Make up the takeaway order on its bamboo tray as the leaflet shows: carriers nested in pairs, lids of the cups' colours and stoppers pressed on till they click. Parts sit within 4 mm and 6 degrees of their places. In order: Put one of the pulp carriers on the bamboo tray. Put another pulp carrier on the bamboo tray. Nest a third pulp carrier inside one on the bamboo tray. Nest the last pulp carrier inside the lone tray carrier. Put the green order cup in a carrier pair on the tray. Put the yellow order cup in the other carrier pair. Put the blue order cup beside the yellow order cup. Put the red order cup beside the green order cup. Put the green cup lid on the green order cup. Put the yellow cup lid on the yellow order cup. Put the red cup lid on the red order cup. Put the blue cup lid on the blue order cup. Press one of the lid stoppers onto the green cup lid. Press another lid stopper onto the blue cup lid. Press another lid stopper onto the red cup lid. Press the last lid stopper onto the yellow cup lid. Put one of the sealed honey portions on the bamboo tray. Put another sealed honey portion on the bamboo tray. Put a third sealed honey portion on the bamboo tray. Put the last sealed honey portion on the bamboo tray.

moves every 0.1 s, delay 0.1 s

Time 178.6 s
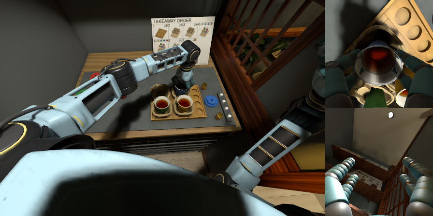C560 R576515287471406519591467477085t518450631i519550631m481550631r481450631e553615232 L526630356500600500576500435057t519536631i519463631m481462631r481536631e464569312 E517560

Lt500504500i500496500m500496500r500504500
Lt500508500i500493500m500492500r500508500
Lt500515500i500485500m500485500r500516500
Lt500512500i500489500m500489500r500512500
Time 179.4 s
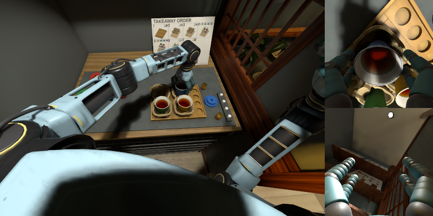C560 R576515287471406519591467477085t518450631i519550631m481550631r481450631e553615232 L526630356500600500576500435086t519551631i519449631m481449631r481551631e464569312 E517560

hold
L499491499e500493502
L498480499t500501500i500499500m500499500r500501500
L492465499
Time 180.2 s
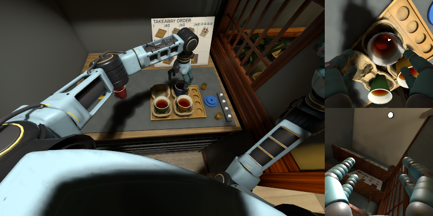C560 R576516287471406519591467477085t518450631i519550631m481550631r481450631e553615232 L516616356500600501576500435088t519552631i519448631m481448631r481552631e451566316 E517560

L411491499e419501497
L408497498e420500490
L407501498e423498483
L408502497499501501500
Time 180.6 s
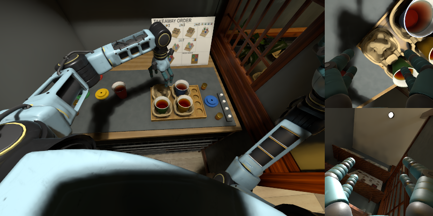C560 R576515287471406519591467477085t518450631i519550631m481550631r481450631e554615232 L489614356501600501575500434088t519552631i519448631m481448631r481552631e425566313 E517560

L408503498
L408503498
L408503498
L411502498
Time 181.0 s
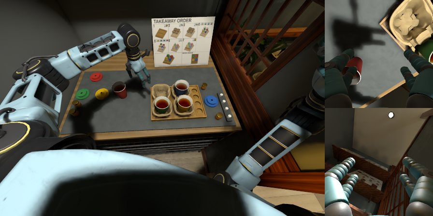C560 R576515287471406519591467477085t518450631i519550631m481550631r481450631e554615232 L460615356501600501575500434088t519552631i519448631m481448631r481552631e404564303 E517560

L417501498499501501500
L434501498
L453500498
L473500499
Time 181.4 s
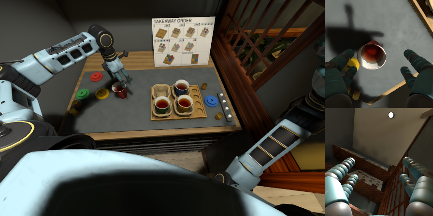C560 R576515288471406519591467477085t518450631i519550631m481550631r481450631e554615233 L438615356501600500574499433088t519552631i519448631m481448631r481552631e393560294 E517560

hold
hold
L499499498
hold
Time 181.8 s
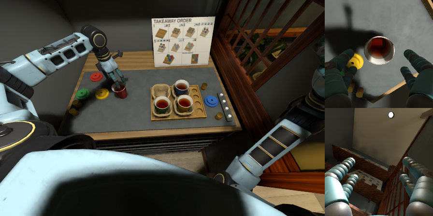C560 R576515288471406519591467477085t518450631i519550631m481550631r481450631e554615233 L434616356500600500574500433088t519552631i519448631m481448631r481552631e391560292 E517560

L500499498
hold
hold
L502499499
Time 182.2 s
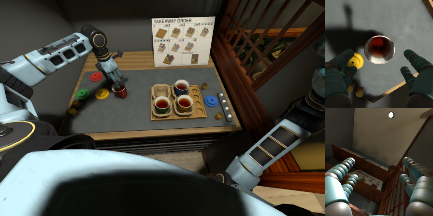C560 R576515288471406519591467477085t518450631i519550631m481550631r481450631e554615233 L434616356500600500574500433088t519552631i519448631m481448631r481552631e391559292 E517560

L503499499
hold
hold
hold
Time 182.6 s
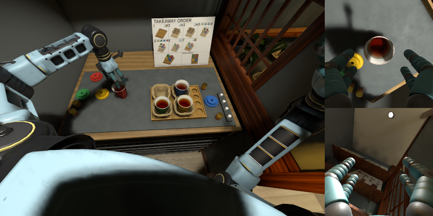C560 R576515288471406519591467477085t518450631i519550631m481550631r481450631e554615233 L435616356500600500574500433088t519552631i519448631m481448631r481552631e392560292 E517560

L500505498
L500513497501499500500
L500526497
L500536498
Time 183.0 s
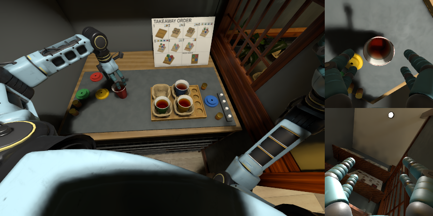C560 R576515288471406519591467477085t518450631i519550631m481550631r481450631e554615233 L434619355500600500575500434088t519552631i519448631m481448631r481552631e391560292 E517560

L500538498
L501534498e503506502
L501524498
L501516499
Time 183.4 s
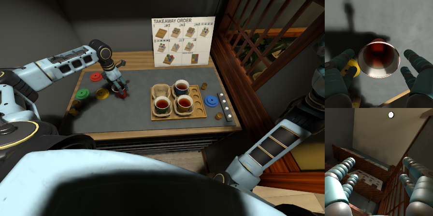C560 R576515288471406519591467477085t518450631i519550631m481550631r481450631e554615233 L434630355500600500575500434088t519552631i519448631m481448631r481552631e392563292 E517560

L501508499
hold
hold
Lt500494500i500505500m500505500r500495500
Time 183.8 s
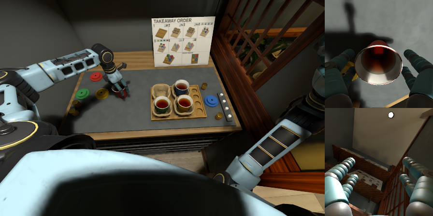C560 R576515288471406519591467477085t518450631i519550631m481550631r481450631e554615233 L435633355500600500575500434088t519552631i519448631m481448631r481552631e393563293 E517560

Lt500487500i500511500m500511500r500489500
Li500511500m500511500r500489500
Lt500488500i500511500m500511500r500489500
Lt500488500i500511500m500511500r500489500
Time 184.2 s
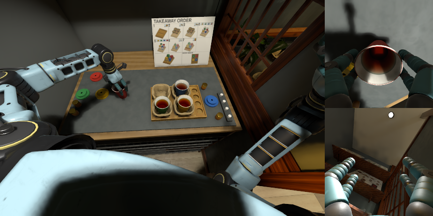C560 R576515288471406519591467477085t518450631i519550631m481550631r481450631e554615233 L434633355500600500575500434065t519539631i519458631m481458631r481542631e393563293 E517560

Lt500488500i500511500m500511500r500489500
Lt500501500i500499500m500499500r500493500
Lt499497499i500506499m500506499r500495499
Lt499492498i500514498m500514498r500489498
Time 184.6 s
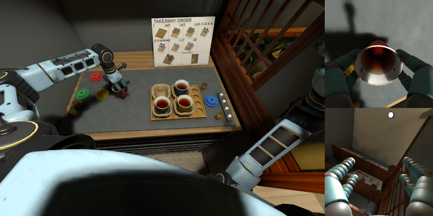C560 R576515288471406519591467477085t518450631i519550631m481550631r481450631e554615233 L434633355500600500575500434061t519537631i519460632m481460631r481537632e393563293 E517560

Lt500488498i500520497m500520497r500484497
Li500518498
hold
Lm500517498
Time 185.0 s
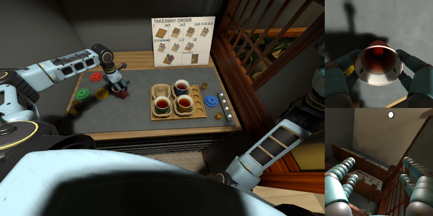C560 R576515288471406519591467477085t518450631i519550631m481550631r481450631e554615233 L434633355500600500575500434057t519536631i519462631m481462631r481537631e393563292 E517560

Li500516498
hold
hold
hold
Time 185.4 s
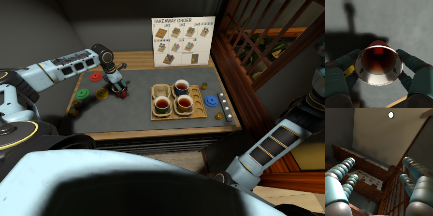C560 R576515288471406519591467477085t518450631i519550631m481550631r481450631e554615233 L434633355500600500575500434057t519536631i519462631m481462631r481537631e393563292 E517560

hold
hold
L501498498
hold
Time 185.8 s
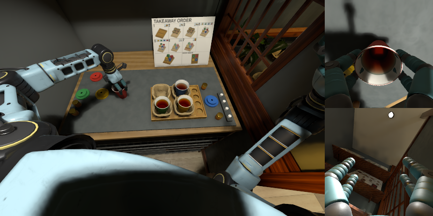C560 R576515288471406519591467477085t518450631i519550631m481550631r481450631e554615233 L435633355500600500575500434057t519536631i519462631m481462631r481537631e393563292 E517560

hold
L500498499
hold
hold
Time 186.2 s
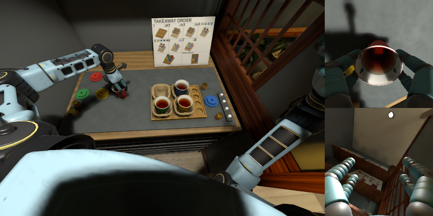C560 R576515288471406519591467477085t518450631i519550631m481550631r481450631e554615233 L434633355500600500575500434057t519536631i519462631m481462631r481537631e393563292 E517560

L502491498
L505483498
L516471498
L530463498
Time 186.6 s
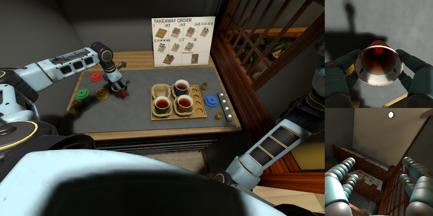C560 R576515288471406519591467477085t518450631i519550631m481550631r481450631e554615233 L436629355500600501575500434057t519536631i519462631m481462631r481537631e393562293 E517560

L551462497
L569465497
L581471497
L587476496
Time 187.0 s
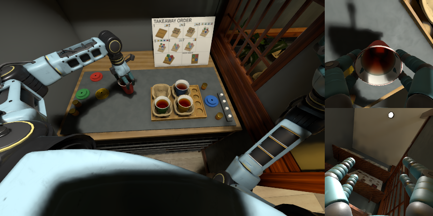C560 R577515288471406519591467477085t518450631i519550631m481550631r481450631e554615233 L454618355500600500575500434057t519536631i519462631m481462631r481537631e401564300 E517560

L589479496e559505536
L589482496500499500500e564502533
L583487495
L573493495
